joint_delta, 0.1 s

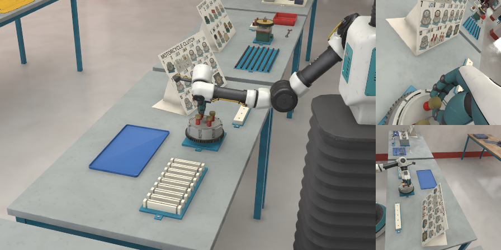R joints 36 1 62 -37 -99 90, 534 -350 125, 0 0 -100, -11 -99 0, 14, tips 7 31 123, 25 58 125, 7 61 125, -10 42 56, -22 42 51. Torso joints 449. Base. Camera 482 1543 1054, 5 -88 -47, -100 -6 1

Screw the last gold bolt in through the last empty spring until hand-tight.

R502501499501497501501t500498500i500502500m500502500r501501500l500500500 B500500500
